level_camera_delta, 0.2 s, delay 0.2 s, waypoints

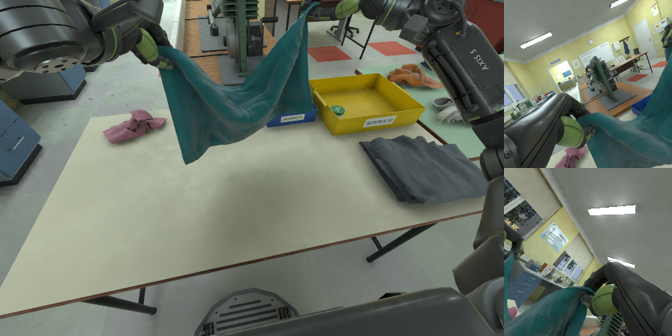R 120 103 521, -77 49 40, -43 -87 23, 0, tips 17 42 123, 22 56 126, 4 54 123, -12 50 122, -28 52 109. L -163 161 404, 19 84 51, 12 50 -86, 0, tips 16 -43 122, 21 -58 126, 4 -57 125, -12 -53 122, -28 -54 109. Base. Head -10 50. Camera 520, 0 77 64, 100 0 0

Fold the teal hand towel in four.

R500498500500500500500t500512495i498490496m500499499 L500499500500500500500t501487495i499511496m500502498r500499500l500500500 B500500500 E501500
